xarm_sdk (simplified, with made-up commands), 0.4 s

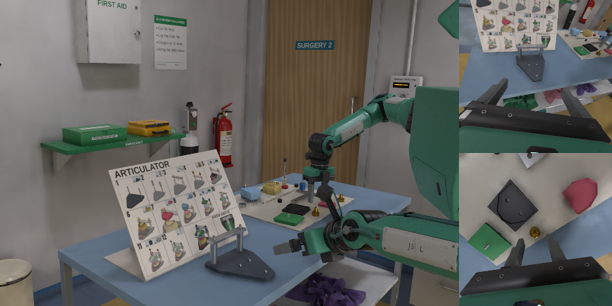R 366 -422 70, 1 0 -100, -84 -54 -1, 45. L 465 192 156, 50 -71 -50, -82 -57 -1, 110. Base. Camera 537 1056 540, 10 -97 -21, -99 -11 3
right.set_servo_cartesian([366.1, -421.9, 70.2, -179.7, -0.4, -57.5])
right.set_gripper_position(349)
left.set_servo_cartesian([465.4, 192.1, 156.1, -178.8, -60.2, -56.0])
left.set_gripper_position(850)
base.move(0.0, 0.0, 0.0)

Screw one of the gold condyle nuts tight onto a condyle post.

right.set_servo_cartesian([367.1, -420.1, 31.2, -179.8, -0.3, -57.5])
left.set_servo_cartesian([465.5, 192.1, 156.0, -178.9, -60.2, -55.9])
base.move(0.0, -0.1, 0.0)
